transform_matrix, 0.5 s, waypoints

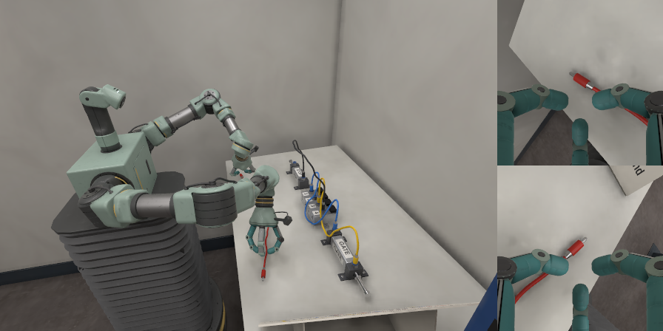R 481 -286 63, -17 -55 -82, -95 -13 29, 28, tips 0 -22 133, 19 11 132, -19 11 132. L 469 258 60, -5 57 -82, 89 -35 -29, 29, tips 0 23 133, 19 -11 133, -19 -11 132. Base. Camera 419 -860 718, 7 87 -49, 99 -13 -9
right matrix: 0.267 -0.948 -0.174 0.481 -0.826 -0.133 -0.547 -0.286 0.495 0.290 -0.819 0.063; gripper: 0.028; thumb: 0.000 -0.022 0.133; index: 0.019 0.011 0.132; middle: -0.019 0.011 0.132
left matrix: 0.448 0.893 -0.047 0.469 0.747 -0.345 0.568 0.258 0.490 -0.289 -0.822 0.060; gripper: 0.029; thumb: 0.000 0.023 0.133; index: 0.019 -0.011 0.133; middle: -0.019 -0.011 0.132
base: 0.000 0.000 0.000

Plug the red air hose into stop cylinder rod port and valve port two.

right matrix: 0.292 -0.945 -0.150 0.475 -0.814 -0.163 -0.557 -0.309 0.502 0.284 -0.817 0.004; gripper: 0.029; thumb: 0.000 -0.022 0.132; index: 0.019 0.012 0.132
left matrix: 0.355 0.927 -0.119 0.468 0.794 -0.232 0.562 0.284 0.494 -0.294 -0.819 0.004; index: 0.019 -0.011 0.132
